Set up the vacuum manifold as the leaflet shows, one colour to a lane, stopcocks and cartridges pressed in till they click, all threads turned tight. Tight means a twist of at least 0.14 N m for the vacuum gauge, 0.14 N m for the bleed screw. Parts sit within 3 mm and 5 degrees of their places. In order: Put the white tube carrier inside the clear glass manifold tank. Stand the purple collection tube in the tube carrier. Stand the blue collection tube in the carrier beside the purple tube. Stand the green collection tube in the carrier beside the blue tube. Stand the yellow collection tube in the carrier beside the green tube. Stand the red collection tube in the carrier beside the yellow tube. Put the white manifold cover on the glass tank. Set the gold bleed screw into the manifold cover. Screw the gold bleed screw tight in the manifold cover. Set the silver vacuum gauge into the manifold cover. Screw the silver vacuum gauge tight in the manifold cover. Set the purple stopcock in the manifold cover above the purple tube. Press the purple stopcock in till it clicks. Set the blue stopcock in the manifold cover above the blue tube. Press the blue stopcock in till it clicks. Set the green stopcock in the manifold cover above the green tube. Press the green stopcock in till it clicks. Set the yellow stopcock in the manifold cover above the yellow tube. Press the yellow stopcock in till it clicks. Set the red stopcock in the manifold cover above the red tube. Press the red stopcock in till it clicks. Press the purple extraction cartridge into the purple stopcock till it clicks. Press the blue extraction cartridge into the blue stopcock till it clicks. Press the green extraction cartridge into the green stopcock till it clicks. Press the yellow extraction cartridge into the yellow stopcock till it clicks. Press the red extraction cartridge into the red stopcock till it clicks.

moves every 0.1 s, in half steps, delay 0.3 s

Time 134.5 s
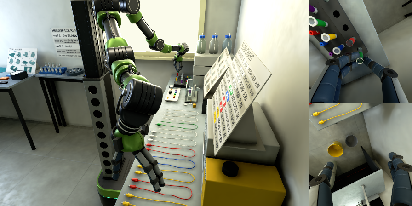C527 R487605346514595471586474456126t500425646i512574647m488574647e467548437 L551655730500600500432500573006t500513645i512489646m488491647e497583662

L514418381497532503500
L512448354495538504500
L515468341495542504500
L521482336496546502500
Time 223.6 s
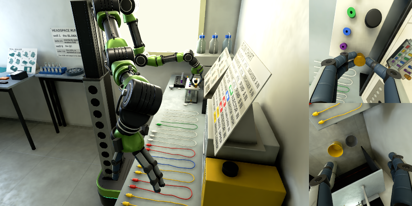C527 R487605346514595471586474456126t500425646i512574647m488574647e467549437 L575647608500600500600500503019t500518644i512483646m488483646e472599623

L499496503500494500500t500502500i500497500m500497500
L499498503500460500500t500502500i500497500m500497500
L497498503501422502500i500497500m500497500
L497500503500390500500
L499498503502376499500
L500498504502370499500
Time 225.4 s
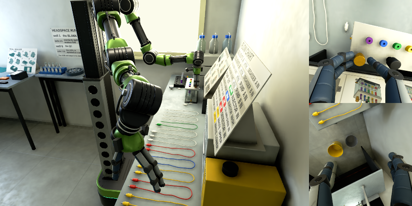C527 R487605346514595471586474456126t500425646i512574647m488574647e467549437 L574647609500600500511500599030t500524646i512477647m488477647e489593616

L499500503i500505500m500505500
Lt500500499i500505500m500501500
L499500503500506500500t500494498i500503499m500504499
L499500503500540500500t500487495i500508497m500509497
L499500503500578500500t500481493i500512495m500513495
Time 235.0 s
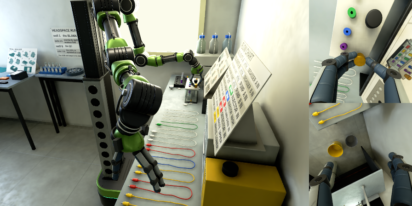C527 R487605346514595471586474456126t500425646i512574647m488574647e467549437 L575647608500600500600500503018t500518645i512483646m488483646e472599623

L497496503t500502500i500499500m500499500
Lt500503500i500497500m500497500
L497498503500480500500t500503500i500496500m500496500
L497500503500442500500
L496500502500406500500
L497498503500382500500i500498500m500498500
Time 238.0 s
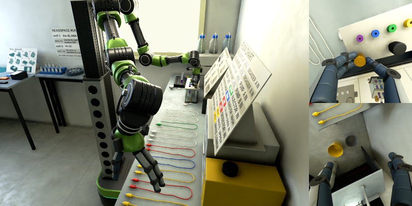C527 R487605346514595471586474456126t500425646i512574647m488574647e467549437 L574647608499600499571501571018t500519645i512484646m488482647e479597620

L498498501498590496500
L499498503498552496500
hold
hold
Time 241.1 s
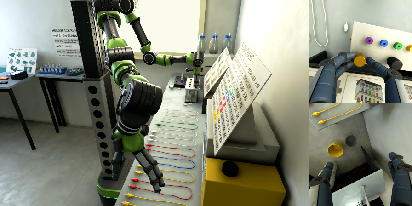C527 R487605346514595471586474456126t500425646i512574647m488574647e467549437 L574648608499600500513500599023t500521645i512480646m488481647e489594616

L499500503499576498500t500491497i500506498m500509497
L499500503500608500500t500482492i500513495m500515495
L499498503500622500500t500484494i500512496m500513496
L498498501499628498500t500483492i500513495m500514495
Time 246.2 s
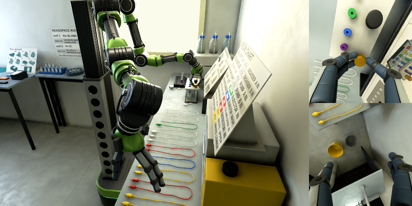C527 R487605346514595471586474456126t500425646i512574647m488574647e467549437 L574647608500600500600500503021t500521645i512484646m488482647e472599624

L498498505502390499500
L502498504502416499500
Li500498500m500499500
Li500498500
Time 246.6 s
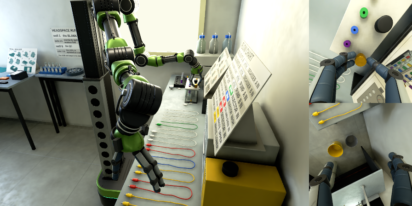C527 R487605346514595471586474456126t500425646i512574647m488574647e467549437 L574647608499600499595501532026t500523645i512481646m488478647e474599622

Li500498500
Lt500501500i500498500
hold
Lt500496500i500504500m500506499
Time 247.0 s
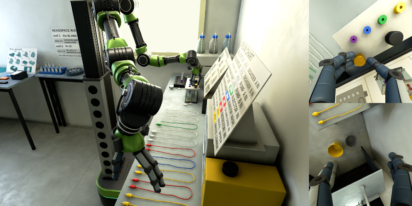C527 R487605346514595471586474456126t500425646i512574647m488574647e467549437 L575647608500600500577500564029t500524645i512478646m488477647e478598620

L498500501
Lm500506500
Lt500496500i500504500m500499500
Lt500501500i500504500m500499500
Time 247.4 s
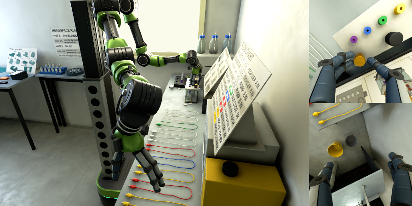C527 R487605346514595471586474456126t500425646i512574647m488574647e467549437 L574647608500600500577500564027t500523645i512478646m488479647e478598620

Li500504500
L496500502500520500500t500495499i500503499m500505499
L498500501500554500500t500485495i500510496m500513496
L498500501500588500500t500484494i500511496m500513496
L498500501497610499500t500483493i500511496m500513496
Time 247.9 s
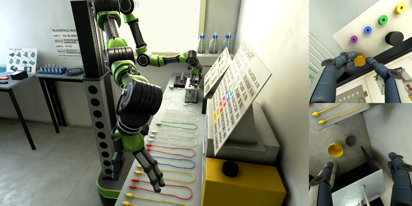C527 R487605346514595471586474456126t500425646i512574647m488574647e467549437 L574647608500600500578500562022t500521645i512483647m488480647e477598620

L498498501499598498500t500481492i500513495m500514495
L498498501498566496500t500479491i500514495m500516494
Lt500477489i500516493m500518493
Lt500476488i500517493m500519492
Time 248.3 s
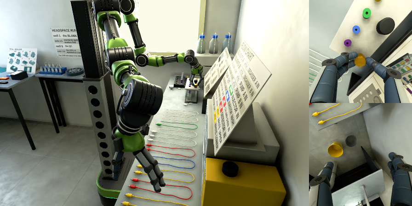C527 R487605346514595471586474456126t500425646i512574647m488574647e467549437 L575648608499600500599501517018t500519645i512485646m488483646e473599623

hold
hold
Lt500482492i500513495m500514495
L496496502t500494498i500505499m500505499
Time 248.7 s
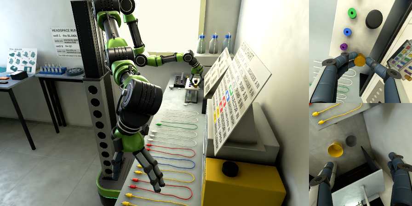C527 R487605346514595471586474456126t500425646i512574647m488574647e467549437 L575648608500600500600500503017t500518644i512485646m488483646e472599624

Lt500501500i500499500m500499500
L498496501500494500500t500502500i500498500m500498500
L498498501500466500500t500503500i500497500m500496500
L499498503500432500500i500497500
L497498503500404500500
L498498505500396500500
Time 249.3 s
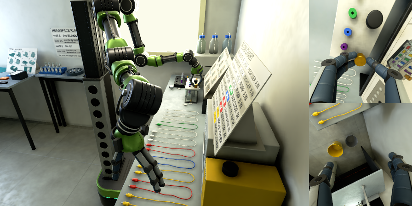C527 R487605346514595471586474456126t500425646i512574647m488574647e467549437 L574647608500600500600500507023t500522645i512482646m488481646e472599623

L500498504502422499500i500497500m500498500
L502498504502454499500
L499498503
Lt500501500i500498500
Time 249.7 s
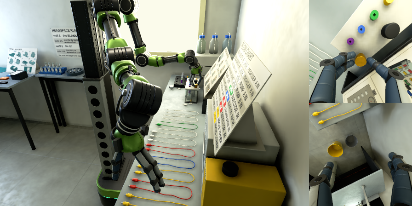C527 R487605346514595471586474456126t500425646i512574647m488574647e467549437 L574647608500600499584501555027t500523645i512480646m488478646e476598621

hold
hold
L498500501t500497500i500504500m500505500
L500502500
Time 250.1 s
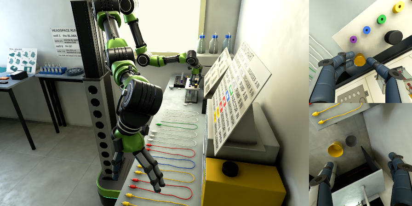C527 R487605346514595471586474456126t500425646i512574647m488574647e467549437 L574647608500600500579500561029t500524645i512477646m488477646e477598621

hold
Lt500497501i500504501m500505500
Lt500497501i500504501m500501500
L497500503499506498500t500501500i500499500
L497500503499536498500t500492496i500507497m500508497
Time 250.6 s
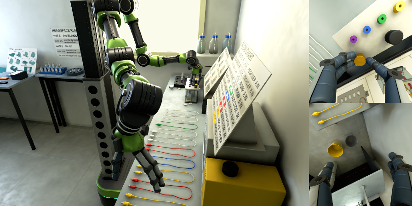C527 R487605346514595471586474456126t500425646i512574647m488574647e467549437 L575647608500600500579500561023t500521645i512481646m488481647e477598620

L499500503498570501500t500483492i500513494m500515494
L499500503500596500500t500478490i500516493m500517493
L499498503499602498500i500516494m500517494
L498498501499578498500t500477490i500518493m500518493
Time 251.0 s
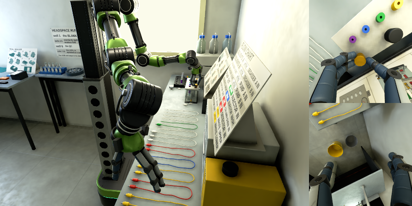C527 R487605346514595471586474456126t500425646i512574647m488574647e467549437 L574648608500600500587500549019t500519644i512483646m488483646e476598621

L499498503499546498500
hold
hold
hold
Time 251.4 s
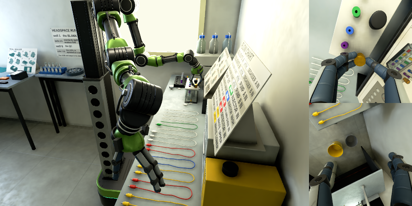C527 R487605346514595471586474456126t500425646i512574647m488574647e467549437 L575648608499600500600501506017t500518644i512483646m488484646e472599623

hold
Lt500488496i500510497m500509497
Lt500501500i500501500m500501500
Lt500502500i500499500m500499500
Lt500503500i500498500m500497500
Li500497500m500497500
Lt500501500
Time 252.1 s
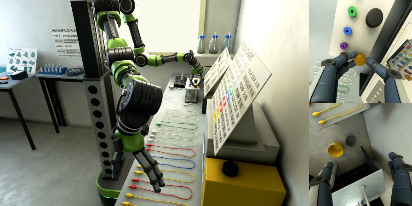C527 R487605346514595471586474456126t500425646i512574647m488574647e467549437 L575647608500600500600500503021t500520644i512482646m488483646e472599623

L498498501
Lt500499500
Lt500501500i500498500m500497500
Lt500502501
L497498503i500498500m500497500
L497496503t500502501
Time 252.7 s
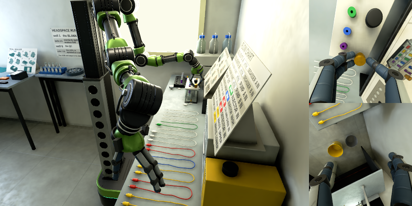C527 R487605346514595471586474456126t500425646i512574647m488574647e467549437 L575647608500600500600500503025t500522644i512479646m488480646e472599623

L497494503
hold
Lt500501500
hold
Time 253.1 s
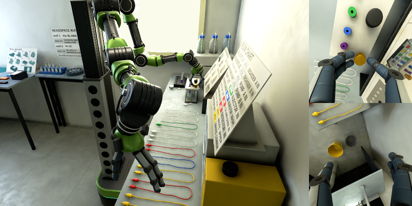C527 R487605346514595471586474456126t500425646i512574647m488574647e467549437 L575647608500600500600500503029t500524645i512477646m488477646e472599623

hold
L496480500499496498500t500508500i500491500m500491500
L489462496499490498500t500513500i500487500m500487500
L463452486500470500500
L430454477499450503500t500507500
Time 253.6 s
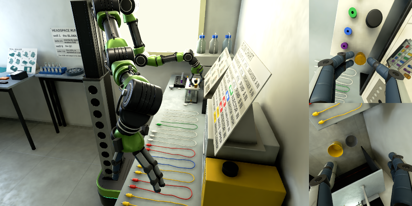C527 R487605346514595471586474456126t500425646i512574647m488574647e467549437 L575647608500600500600500503030t500525645i512477646m488477646e472599623

L404472469499430503500
L394492465499420503500
L395508463500414500500
L396520462502412499500
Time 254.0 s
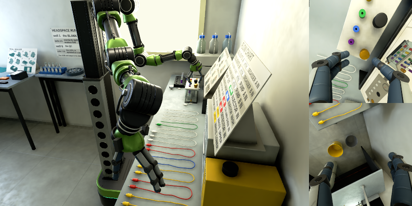C527 R487605346514595471586474456126t500425646i512574647m488574647e467549437 L568640605500600499598501520055t500537645i512465646m488465647e467600623

L396536462502412499500
L398552461502414499500
L404572463500420500500
L414584467500428500500
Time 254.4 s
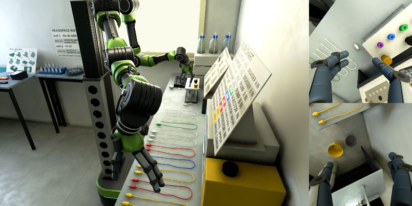C527 R487605346514595471586474456126t500425646i512574647m488574647e467549437 L552641599500600499579501562056t500537645i512464646m488464646e460601624

L432578476500444500500
L451564485500460500500
L467544491501474502500
L478530495499482503500
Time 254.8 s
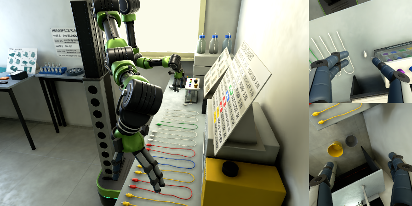C527 R487605346514595471586474456126t500425646i512574647m488574647e467549437 L538651593500600500549500587056t500537645i512464646m488464646e457601625

hold
hold
L496502502
hold
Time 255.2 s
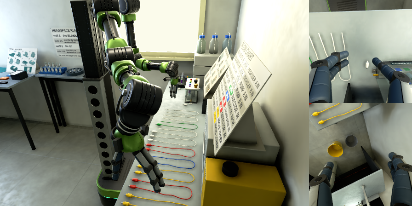C527 R487605346514595471586474456126t500425646i512574647m488574647e467549437 L532660590500600500531500595056t500537645i512464646m488464646e457601625

hold
B500503500
B499510500
B497521500
B496532500
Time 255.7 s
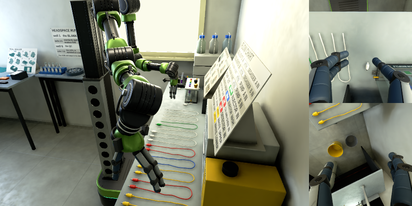C527 R487605346514595471586474456126t500425646i512574647m488574647e467549437 L531660590500600500530500595056t500537645i512464646m488464646e457601626

B495543500
B494553500
B492560500
B492565500
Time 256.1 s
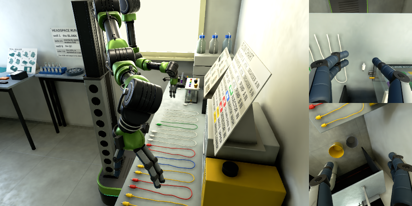C527 R487607352514595472586475456126t500425646i512574647m488574647e467550445 L531660597500600500530500595056t500537645i512464646m488464646e456601633

B492568500
B492569500
B492568500
B492566500
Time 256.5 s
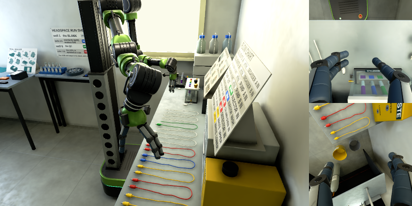C527 R487605381514595471586474456126t500425646i512574647m488574647e467549476 L531661626500600500530500595056t500537645i512464646m488464646e456601664

B492562500
B493556500
B494548500
B496538500
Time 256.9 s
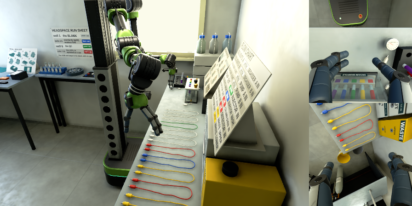C527 R487605409514595471586474456126t500425646i512574647m488574647e467549503 L531661654500600500530500595056t500537645i512464646m488464646e457601691

B497527500
B498516500
hold
hold
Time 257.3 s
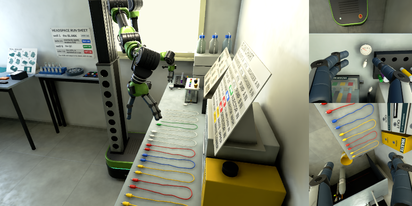C527 R487604429514595471586474456126t500425646i512574647m488574647e467548520 L531661673500600499530501595056t500537645i512464646m488464646e457601708

hold
hold
hold
hold
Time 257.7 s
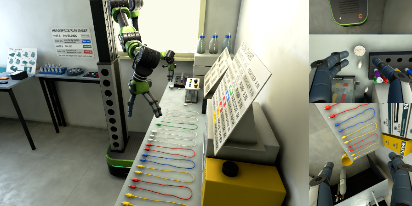C527 R487605430514595471586474456126t500425646i512574647m488574647e467548521 L531660675500600500530500595056t500537645i512464646m488464646e457601710

hold
hold
hold
hold
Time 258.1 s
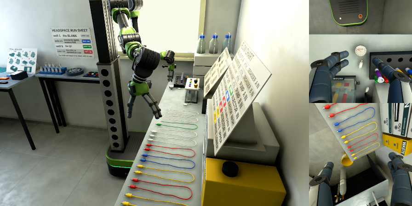C527 R487605431514595471586474456126t500425646i512574647m488574647e467549522 L531660675500600500530500595056t500537645i512464646m488464646e456601710

hold
hold
hold
hold
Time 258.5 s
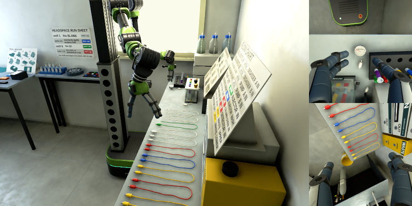C527 R487606430514595471586474456126t500425646i512574647m488574647e467549521 L531660675500600500530500595056t500537645i512464646m488464646e457601710

hold
hold
hold
L499516503
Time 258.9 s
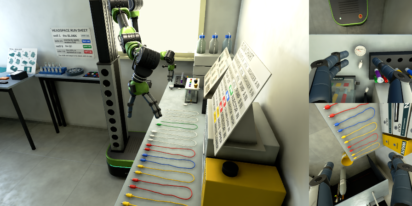C527 R487605431514595471586474456126t500425646i512574647m488574647e467549521 L531660675500600500530500595056t500537645i512464646m488464646e456601710

L499534503
L498546505
L498548505
L498540505
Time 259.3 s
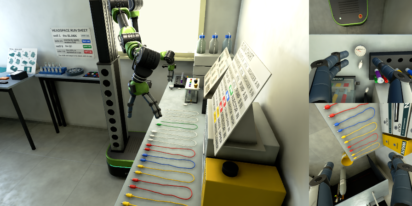C527 R487605430514595471586474456126t500425646i512574647m488574647e467549521 L531662675500600500530500595056t500537645i512464646m488464646e457601710

L499530503
L499518503
hold
hold
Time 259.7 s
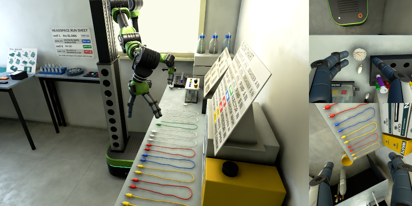C527 R487605431514595471586474456126t500425646i512574647m488574647e467549521 L531669675499600500530500595056t500537645i512464646m488464646e457601709

hold
hold
hold
hold
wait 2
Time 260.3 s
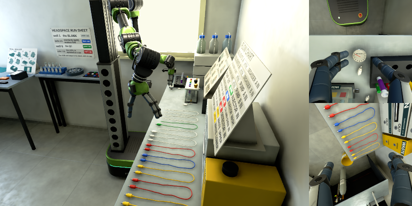C527 R487605430514595471586474456126t500425646i512574647m488574647e467549521 L531671675500600500530500595056t500537645i512464646m488464646e457601709

L500510500
L501522497
L503534497
L502540499
L500536500
L498526501499500498500
L498514501
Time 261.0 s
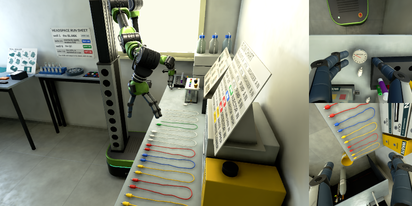C527 R487605430514595471586474456126t500425646i512574647m488574647e467549521 L532674675500600500530500595056t500537645i512464646m488464646e459601708

L499506503
hold
hold
hold
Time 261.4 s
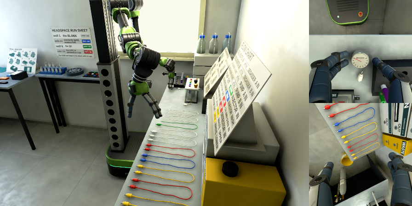C527 R487605430514595471586474456126t500425646i512574647m488574647e467549521 L532678674500600500530500595056t500537645i512464646m488464646e459601708

Lt500496500i500504500m500504500
Lt500495500i500505500m500505500
Lt500495500
Lt500495500i500505500m500505500
Lt500495500i500505500m500505500
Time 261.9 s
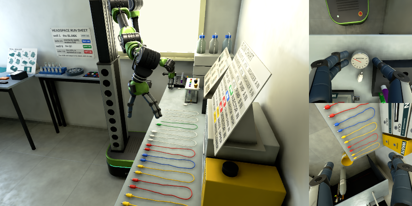C527 R487605430514595471586474456126t500425646i512574647m488574647e467549521 L532679675500600500530500595051t500535646i512466647m488466647e459601708

Lt500495500i500505500m500505500
Lt500495500i500505500m500505500
Lt500495500i500505500m500505500
Lt500498500i500505500m500505500
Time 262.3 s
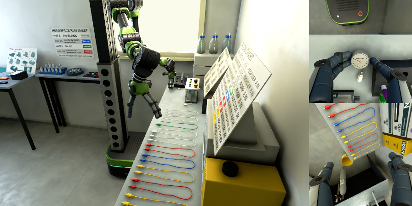C527 R487605430514595471586474456126t500425646i512574647m488574647e467549521 L532679675500600500530500595040t500529646i512472647m488472647e459601708

Lt500496499i500503499m500503499
Lt500487496i500509498m500509498
Lt500479492i500514495m500514495
Lt500478492i500516495m500516495
Lt500479492i500517494m500517494
Li500518495
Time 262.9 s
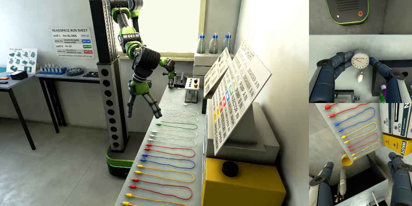C527 R487605430514595471586474456126t500425646i512574647m488574647e467549521 L532679675500600500530500595034t500526645i512475647m488475647e459601708

hold
Lm500517495
hold
hold
